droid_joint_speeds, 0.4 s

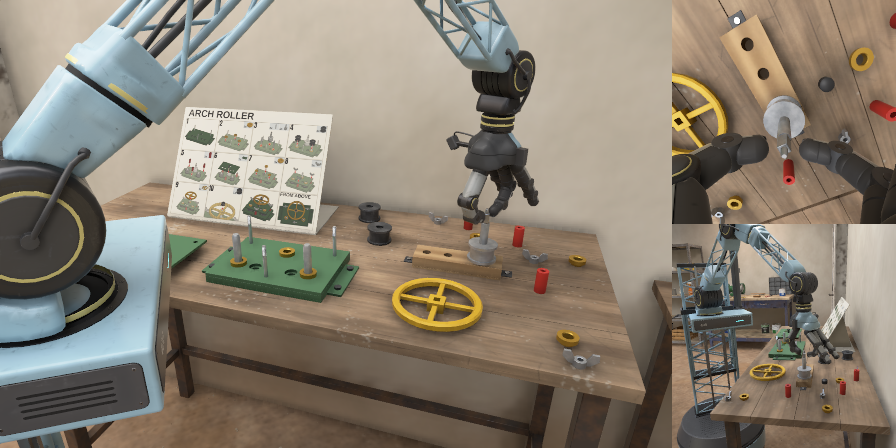R joints -17 43 4 86 -4 51 -3, 774 256 122, 0 0 -100, 90 43 0, 28, tips 0 -27 158, 30 125 157, 0 25 160, -30 124 157. Torso joints 497. Base. Camera 244 -537 510, 24 88 -40, 96 -27 -1

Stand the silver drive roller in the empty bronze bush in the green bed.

[0.00, 0.07, 0.00, 0.01, -0.01, -0.08, 0.01, 0.81, 0.000, 0.000, 0.000, 0.000, 0.000, 0.000, 0.000, 0.000, 0.000, 0.000, 0.000, 0.000, 0.000, 0.000, 0.000, 0.000]
